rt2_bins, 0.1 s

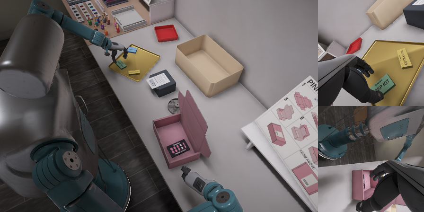R 471 -340 180, 39 30 -87, -57 82 3, 73, tips 15 3 124, 21 91 125, 4 90 125. L 409 522 57, 0 -1 -100, -95 -30 0, 53, tips 15 -13 125, 21 -81 125, 4 -81 125. Base. Camera 229 -534 1030, 22 53 -81, 93 -38 1

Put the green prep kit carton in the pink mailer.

0 128 128 128 128 128 128 61 128 128 128 128 128 128 128 128 128 128 128 127 128 128 128 113 128 128 128 128 128 128 128 128 128 128 128 128
